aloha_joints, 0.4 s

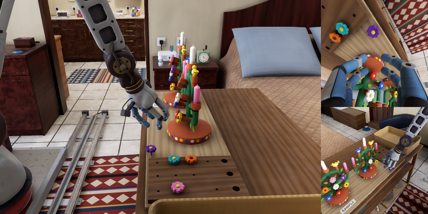R joints -41 20 138 26 -5 -131, 658 304 117, 37 27 -89, -79 59 -15, 31, tips 19 -24 146, 18 24 147, -18 23 147, -18 -23 146. Torso joints 386. Base. Camera 652 -433 512, 3 90 -42, 100 -4 -1
[-0.713, 0.341, 2.405, 0.460, -0.089, -2.293, 0.25, 0.019, -0.024, 0.146, 0.018, 0.024, 0.147, -0.018, 0.023, 0.147, -0.018, -0.023, 0.146, 0.386, 0.000, 0.000, 0.000]

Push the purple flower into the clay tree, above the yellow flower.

[-0.642, 0.384, 2.305, 0.194, 0.245, -2.410, 0.25, 0.019, -0.024, 0.146, 0.018, 0.024, 0.147, -0.018, 0.023, 0.147, -0.018, -0.023, 0.147, 0.386, 0.000, 0.000, 0.000]
